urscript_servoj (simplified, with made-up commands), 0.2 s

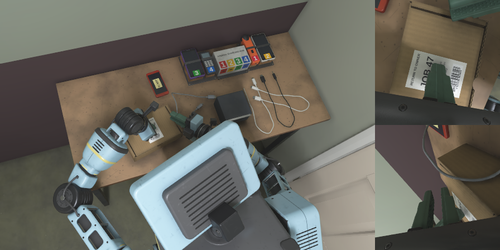R joints 68 23 -39 122 -159 59 125, 584 -35 104, 78 56 -29, -36 1 -93, 13. L joints 107 27 -61 94 83 -86 -16, 570 55 83, 10 -43 -90, -98 -22 0, 0. Torso joints 305. Base. Camera 153 213 1302, 30 -22 -93, -32 -94 12
right: servoj([1.1865, 0.3964, -0.6734, 2.1261, -2.7705, 1.0316, 2.1891])
right: rq_move(224)
left: servoj([1.8655, 0.4746, -1.0659, 1.6356, 1.4482, -1.5022, -0.2828])
left: rq_move(255)
set_torso([0.305])
set_base([0.000, 0.000, 0.0000])

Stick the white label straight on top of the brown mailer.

right: servoj([1.2053, 0.4053, -0.6396, 2.0854, -2.7881, 1.0457, 2.2021])
left: servoj([1.8522, 0.4785, -1.0711, 1.6438, 1.4420, -1.4927, -0.2817])
set_base([0.000, 0.000, -0.0002])
